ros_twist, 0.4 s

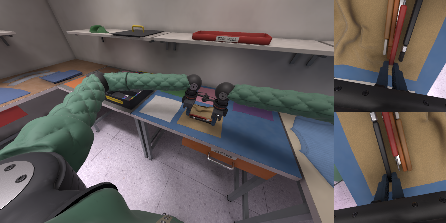R 659 -25 792, 0 0 -100, 100 -3 0, 9. L 682 132 795, 0 0 -100, -100 3 0, 10. Base. Camera 140 36 1272, 69 31 -66, 41 -91 0

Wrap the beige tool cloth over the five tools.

right_twist: {linear: {x: 0.028, y: 0.001, z: -0.006}, angular: {x: 0.00, y: 0.00, z: 0.00}}
right_gripper: {position: 0.000}
left_twist: {linear: {x: 0.011, y: -0.002, z: -0.016}, angular: {x: 0.00, y: 0.00, z: 0.00}}
left_gripper: {position: 0.000}
cmd_vel: {linear: {x: 0.000, y: 0.000}, angular: {z: 0.000}}
